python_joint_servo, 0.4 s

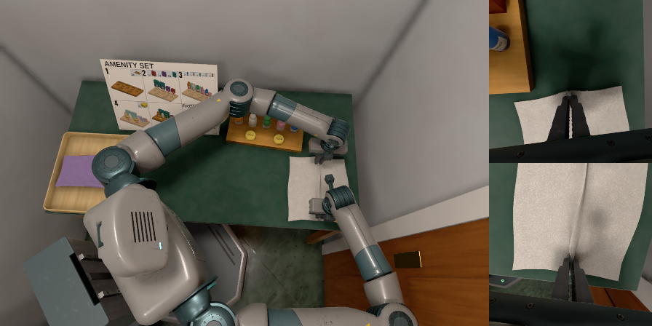R joints 85 40 -97 112 -98 82 23, 552 -187 17, 0 -1 -100, 76 -65 1, 6. L joints 82 7 -89 68 -98 86 111, 691 -19 16, 1 -1 -100, 77 -64 1, 6. Torso joints 626. Base. Camera 201 -185 1161, 20 27 -94, 81 -59 0
right.servo_j([1.487, 0.705, -1.691, 1.956, -1.707, 1.437, 0.397])
right.gripper.move(0.006)
left.servo_j([1.429, 0.128, -1.558, 1.188, -1.704, 1.504, 1.940])
left.gripper.move(0.006)
torso.move(0.626)
base.move(0.000, 0.000, 0.000)

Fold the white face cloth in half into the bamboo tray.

right.servo_j([1.494, 0.705, -1.685, 1.959, -1.689, 1.445, 0.396])
right.gripper.move(0.004)
left.servo_j([1.439, 0.126, -1.555, 1.187, -1.695, 1.519, 1.940])
left.gripper.move(0.005)
